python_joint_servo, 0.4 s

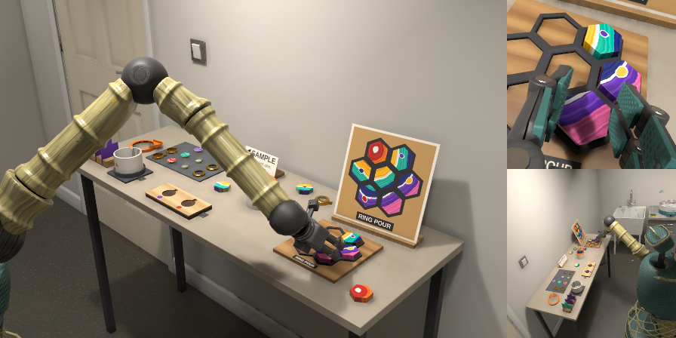R joints 134 21 -62 98 101 -56 66, 612 -861 50, 70 -15 -69, -22 -98 -1, 49. Torso joints 474. Base. Camera -589 -1414 910, 75 49 -43, 54 -84 -2
arm.servo_j([2.332, 0.368, -1.088, 1.704, 1.762, -0.980, 1.152])
arm.gripper.move(0.049)
torso.move(0.474)
base.move(0.000, 0.000, 0.000)

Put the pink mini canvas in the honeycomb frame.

arm.servo_j([2.332, 0.368, -1.087, 1.706, 1.764, -0.980, 1.149])
arm.gripper.move(0.064)
